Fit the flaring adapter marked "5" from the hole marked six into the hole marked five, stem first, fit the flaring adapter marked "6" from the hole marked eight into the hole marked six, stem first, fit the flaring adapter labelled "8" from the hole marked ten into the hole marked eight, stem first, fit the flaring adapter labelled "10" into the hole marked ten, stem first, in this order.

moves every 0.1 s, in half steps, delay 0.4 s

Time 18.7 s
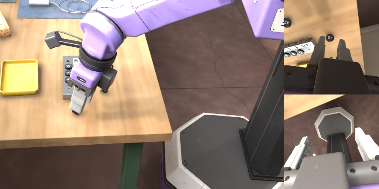C541 R524596501500600500502500600094e546538582 L479645404478597509462500407028e559544383

Le500512493
hold
hold
hold
L500500500500500500472
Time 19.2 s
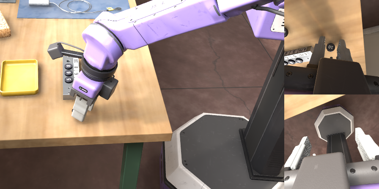C541 R524596501500600500502500600094e546538582 L480651405478597509462500407028e558549380

hold
hold
hold
L500496500
L500480504498504496500e506504494
L498462511495510492500e504506493
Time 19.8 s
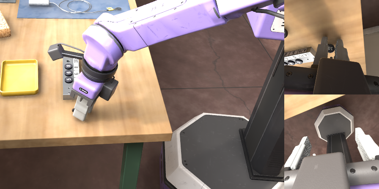C541 R524596501500600500502500600094e546538582 L480651405478597509462500407018e558550379

L492448524490526482500e486504508
L488446538485540474500e461504525
L482452552479554466500e434510546
L478460562472562461500e418524555
L478468566467566463500e410536564
L477476568463568465500e411546572
